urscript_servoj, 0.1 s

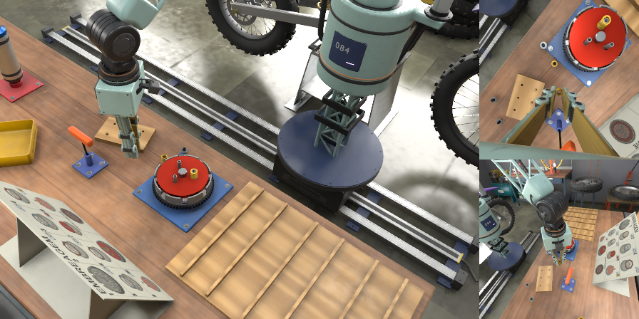R joints 13 57 76 0 46 44, 951 -206 75, 0 0 -100, 84 55 0, 17. Torso joints 167. Base. Camera 1454 472 960, -55 -37 -75, -61 79 6
servoj([0.2210, 1.0024, 1.3345, 0.0036, 0.8004, 0.7685])
rq_move(231)
set_torso([0.167])
set_base([0.000, 0.000, 0.0000])

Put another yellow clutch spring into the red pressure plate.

servoj([0.1957, 0.9838, 1.3337, 0.0044, 0.8290, 0.6362])
rq_move(235)
set_base([0.000, 0.000, -0.0002])
